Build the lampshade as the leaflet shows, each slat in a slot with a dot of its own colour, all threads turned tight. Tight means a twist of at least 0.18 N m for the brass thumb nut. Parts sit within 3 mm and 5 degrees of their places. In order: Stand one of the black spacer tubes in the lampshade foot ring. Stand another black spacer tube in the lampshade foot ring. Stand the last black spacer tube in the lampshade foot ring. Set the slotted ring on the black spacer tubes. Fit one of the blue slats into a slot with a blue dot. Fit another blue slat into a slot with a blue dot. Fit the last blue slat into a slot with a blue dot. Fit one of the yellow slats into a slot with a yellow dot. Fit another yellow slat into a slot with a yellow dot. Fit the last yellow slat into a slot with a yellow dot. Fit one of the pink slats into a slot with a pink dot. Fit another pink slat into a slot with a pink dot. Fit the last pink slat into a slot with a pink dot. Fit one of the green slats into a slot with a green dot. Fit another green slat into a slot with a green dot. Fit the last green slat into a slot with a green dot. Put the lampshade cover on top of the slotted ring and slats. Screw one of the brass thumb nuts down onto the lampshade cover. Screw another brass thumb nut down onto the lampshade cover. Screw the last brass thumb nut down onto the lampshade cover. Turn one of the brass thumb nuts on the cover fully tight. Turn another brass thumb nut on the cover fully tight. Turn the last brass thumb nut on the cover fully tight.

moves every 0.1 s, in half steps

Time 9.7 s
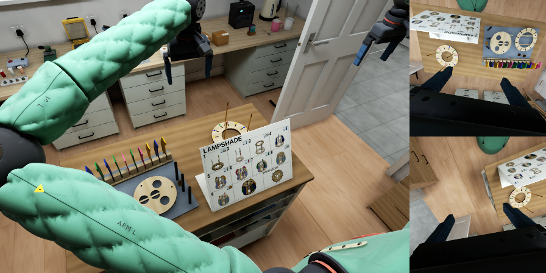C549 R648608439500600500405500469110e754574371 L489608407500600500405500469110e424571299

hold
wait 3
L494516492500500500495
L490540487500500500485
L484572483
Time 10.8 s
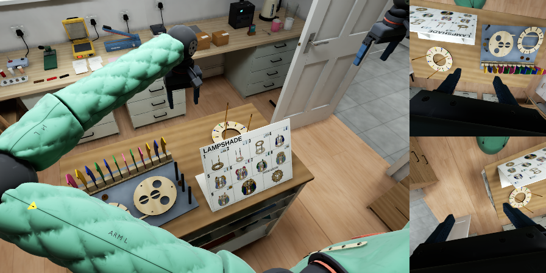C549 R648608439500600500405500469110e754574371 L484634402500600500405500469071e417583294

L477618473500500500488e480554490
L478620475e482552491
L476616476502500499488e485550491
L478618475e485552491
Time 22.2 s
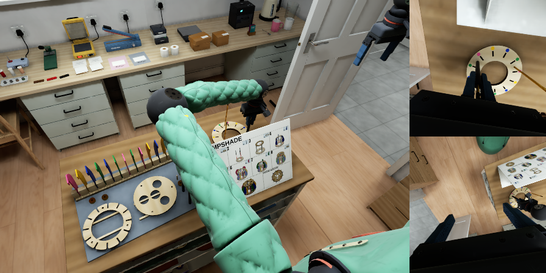C549 R648608439500600500405500469110e753573371 L561711458500600500405500469022e475611374

L498496496
hold
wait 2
L499476498
L499452498
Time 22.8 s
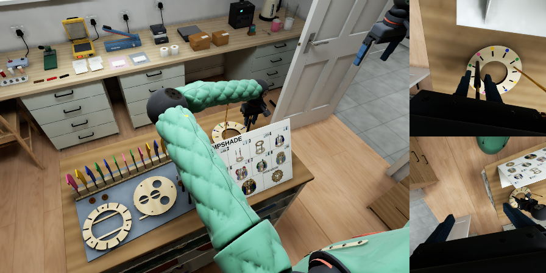C549 R648608439500600500405500469110e754573371 L561709458500600500405500469030e475611374

L499418498e506470499
L498398496e505458496
L497382497e503450492
L494380492e502450490
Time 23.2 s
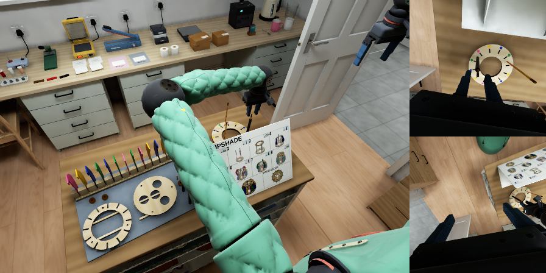C549 R648608439500600500405500469110e754573371 L561690458500600500405500469030e473600372

L478392477e486454480
L458408458e464458466
L432440434
L418470417
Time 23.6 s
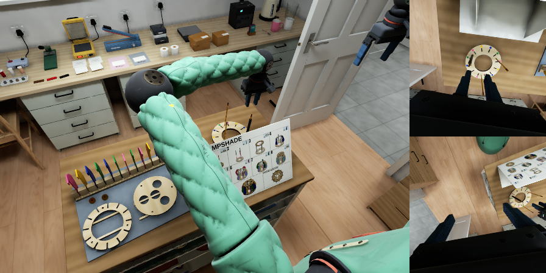C549 R648608439500600500405500469110e753573372 L554672450500600500405500469030e464590363

L407492409e416500433
L410496410500500500503e422500430
L409498408e422506426
L411498407e424508421
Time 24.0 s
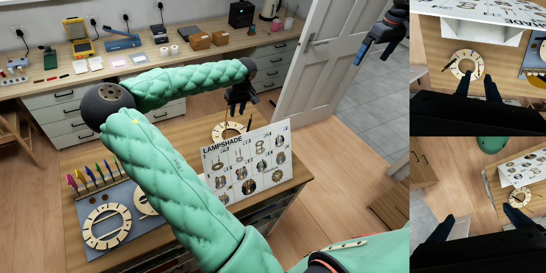C549 R648608438500600500405500469110e754573371 L535671432500600501405501469030e445588345

L410500410e427508417
L410500410e428512412
L407500409e430516407
L405500405e434518400
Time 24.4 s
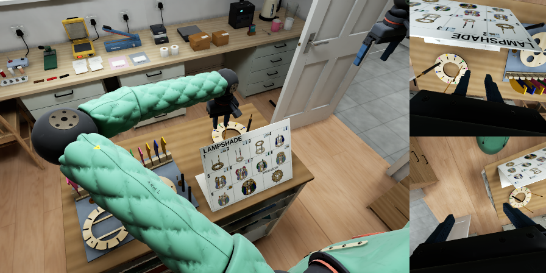C549 R648608439500600500405500469110e754574371 L517671413500600501405501469033e429589325

L408498406e440520398
L408498406498500501503e442526393
L410498410e448528392
L408502410e452530388
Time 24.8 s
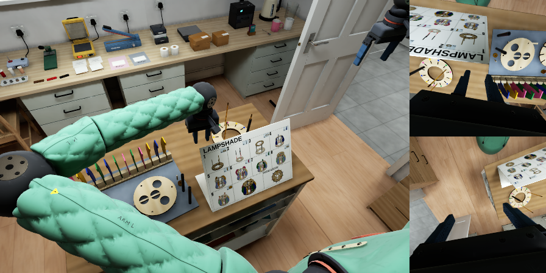C549 R648608438500600500405500469110e754574371 L498671395500600501405500470036e416594300

L414516414e459540393
L422536422e466546403
L446568446e482540447
L471586471
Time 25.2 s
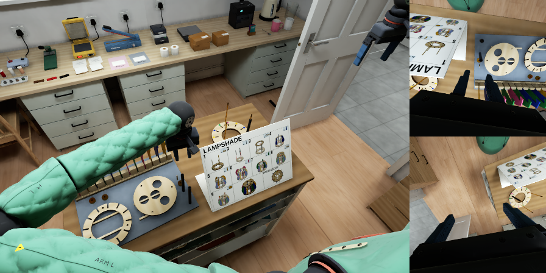C549 R648607438500600500405500469110e754574371 L483678380500600501405500469036e409602279

L490590489
L499574498
L504554498
L503530497
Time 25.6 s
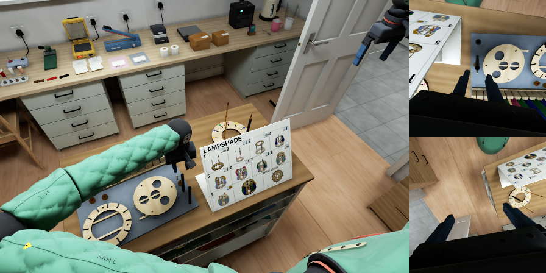C549 R648608439500600500405500469110e753574372 L481695379500600500405500469036e408608280

L502510495
hold
hold
hold
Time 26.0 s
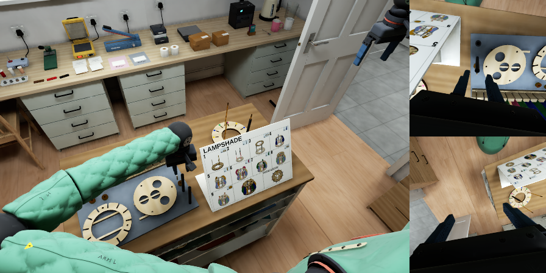C549 R648607438500600500405500469110e754574372 L482697378500600500405500469036e408609281

hold
hold
L502498499
L502498499
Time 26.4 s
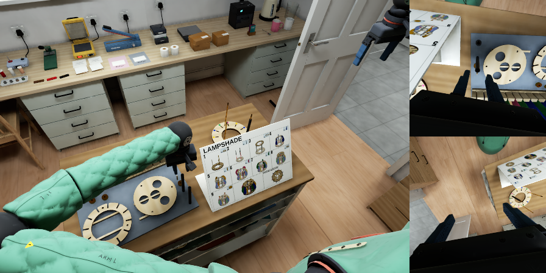C549 R648608439500600500405500469110e754574372 L482697379500600500405500469036e408609281

L502498499
hold
hold
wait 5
L500510496e502498514
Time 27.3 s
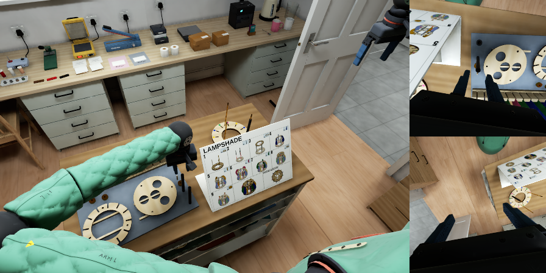C549 R648608438500600500405500469110e754574372 L482697379500600500405500469036e408609281

L501526493500500500496e504504518
L501538493e502510519
L502546495500500500496e500518520
L501542497e501514522
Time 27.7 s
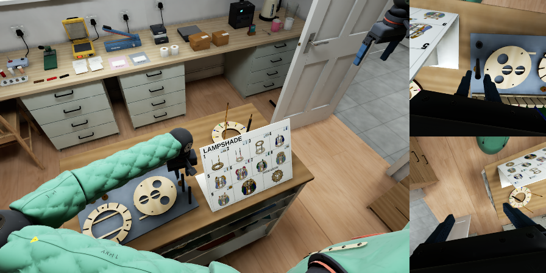C549 R648607439500600500405500469110e754573372 L482705378500600500405500469028e408610283

L501542497e501514522
L499530498e501510517
L501516497
L501506497
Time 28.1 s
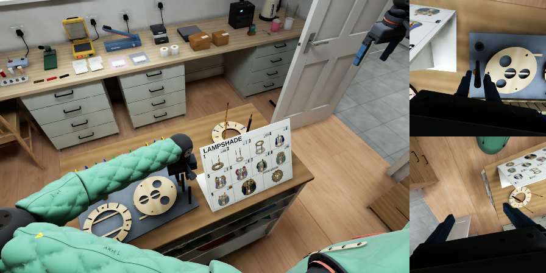C549 R648608439500600500405500469110e754574372 L482711378500600500405500469028e408612285

L501500497502500499497
L499498498502500499497
L499498498500500500500
L499498498500500500482
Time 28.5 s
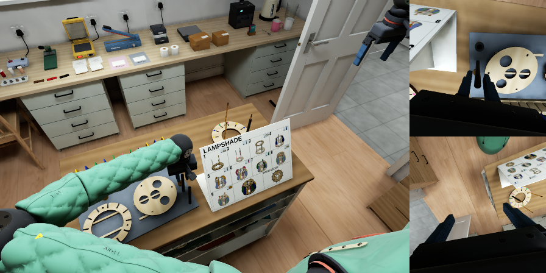C549 R648608438500600500405500469110e754573372 L482711378500600500405500469015e408613284

hold
hold
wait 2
L501476497
L501450497
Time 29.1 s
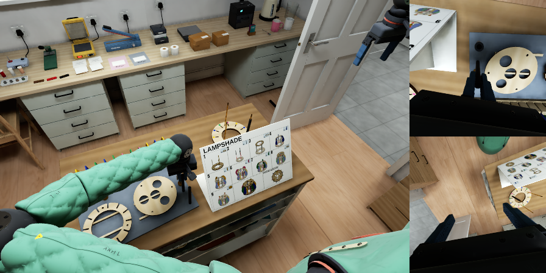C549 R648608439500600500405500469110e754573372 L482710378500600500405500469012e408612284

L501416497
L501394497e505464491
L499380498e503460488
L499374498e507456490
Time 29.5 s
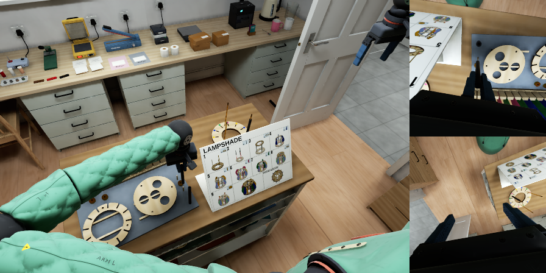C549 R648608438500600500405500469110e754574371 L482691378500600501405500469012e408606279

L499376498
L500378500
L505378511
L514388526e517448536
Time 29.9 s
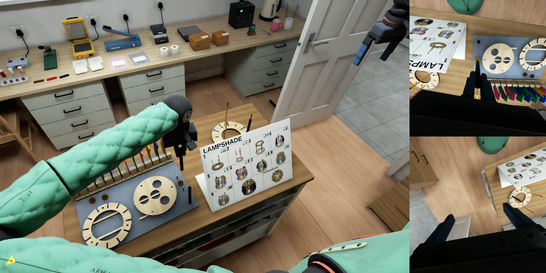C549 R648608438500600500405500469110e754574372 L482665379500600501405501469012e409599276

L533418557
L548452590
L559482609
L563490616e555466638
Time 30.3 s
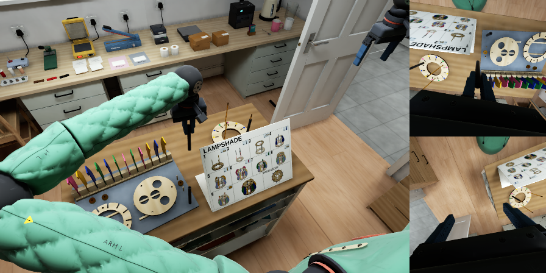C549 R648608439500600500405500469110e753574372 L491654395500600500405500469012e415589294

L562498615e559472633
L560496611e563480627
L560498611e567490626
L561498613e573496625
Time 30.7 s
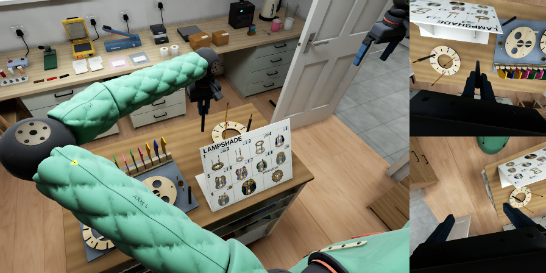C549 R648608439500600500405500469110e754574371 L503654419500600499405500469012e427583319

L559498614e578500621
L558498616e582504616
L557498615e584512611
L557500615e591516610
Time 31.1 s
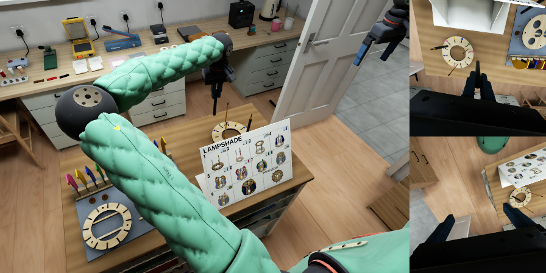C549 R648608439500600500405500469110e754574371 L516653444500600499405500469012e443583340

L556498613e595520606
L556498611e599524600
L557504610e608530600
L553514605e607538594
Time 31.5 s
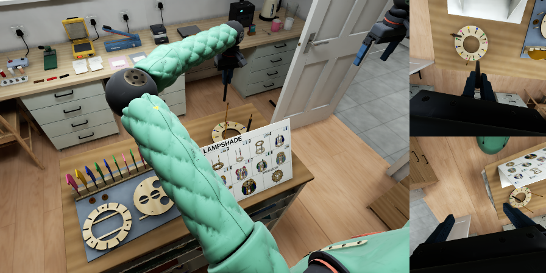C549 R648608439500600500405500469110e754573371 L529654468500600499405500469012e462585359

L535538572e579544571
L517556536e545548545
L501552511e524542528
L496532500
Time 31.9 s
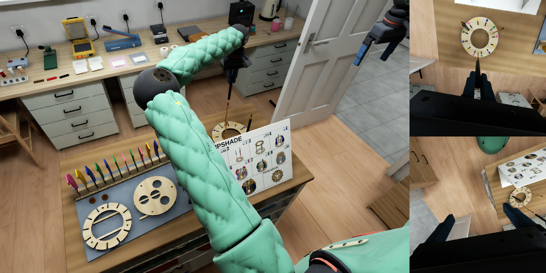C549 R648608439500600500405500469110e753573371 L534664478500600500405500469012e471591367

L496512495
hold
hold
hold
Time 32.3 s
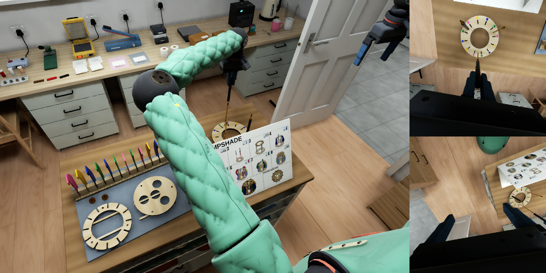C549 R648608438500600500405500469110e754573371 L534665478500600500405500469012e470592368

hold
hold
hold
hold
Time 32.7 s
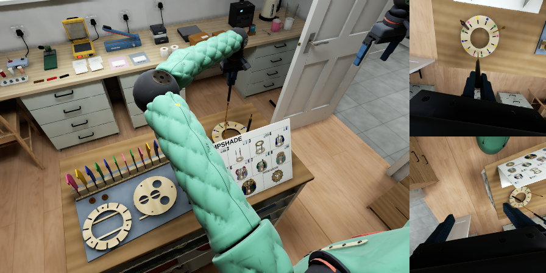C549 R648608439500600500405500469110e754573371 L534666478500600500405500469012e470592368

hold
hold
hold
hold
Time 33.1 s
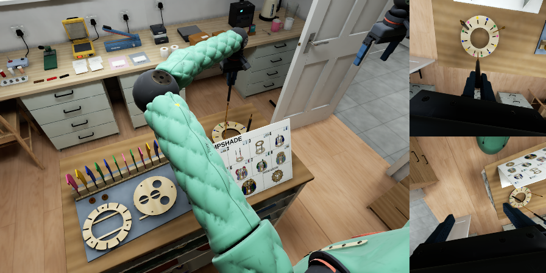C549 R648608439500600500405500469110e754573371 L534665478500600500405500469012e470592368

hold
L497496495
hold
hold
hold
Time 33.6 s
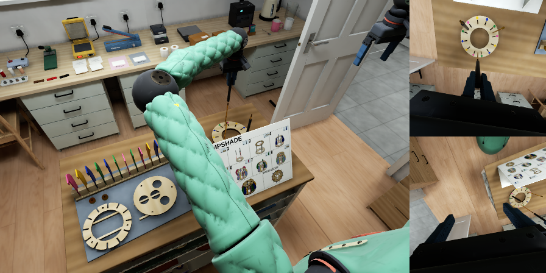C549 R648608439500600500405500469110e754573371 L534665478500600500405500469012e470592368

hold
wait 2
L498504496
L500510496
L499512494
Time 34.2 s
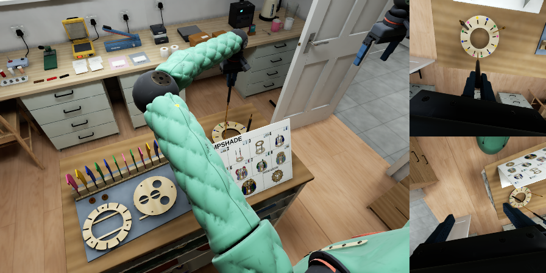C549 R648608439500600500405500469110e754573371 L534667478500600500405500469012e470593368

L498512496
L498512496
L498516496
L498528496
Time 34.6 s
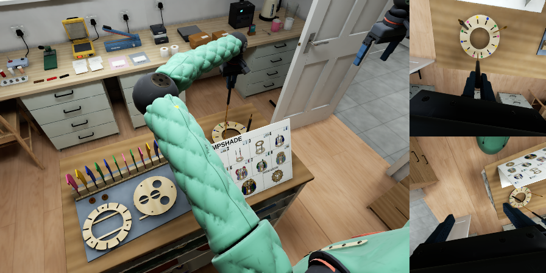C549 R648608439500600500405500469110e754573371 L534671478500600500405500469012e470595368

L498544496e517530518
L498560496
L498570496
L498580496
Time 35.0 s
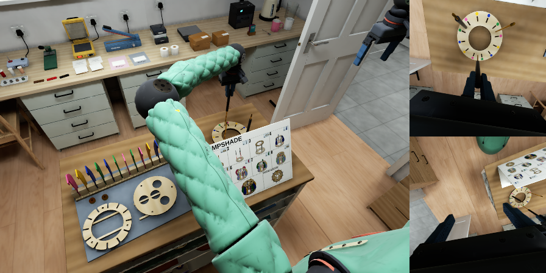C549 R648608439500600500405500469110e754573371 L534684478500600500405500469012e470600369

L498580496e520554524
L498578496e522550523
L500576496
L500572496
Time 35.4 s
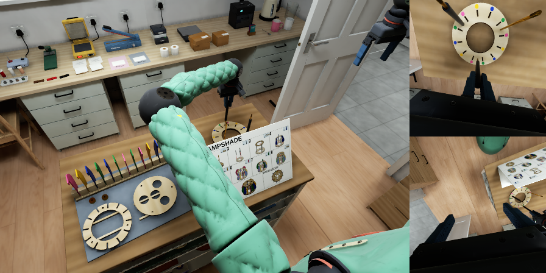C549 R648608439500600500405500469110e754573371 L534701478500600500405500469012e471609372

L498564496
L498548496
L499530498e524530518
L499510498
